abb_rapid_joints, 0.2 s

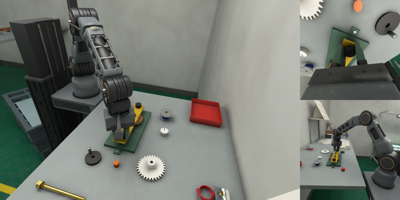R joints 43 33 88 0 59 -167, 430 -349 59, 0 0 -100, -83 -56 0, 29. Torso joints 479. Base. Camera 621 -750 482, -19 83 -53, 97 25 5
MoveAbsJ [43.3,32.7,87.9,0.0,59.3,-167.3], vmax, fine, tool0;
g_MoveTo 28.8;
Set_torso [479.0];
Set_base [0.0,0.0,0.0];

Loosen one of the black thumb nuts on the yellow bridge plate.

MoveAbsJ [43.1,32.6,87.8,-0.5,59.7,-166.9], vmax, fine, tool0;
g_MoveTo 41.5;
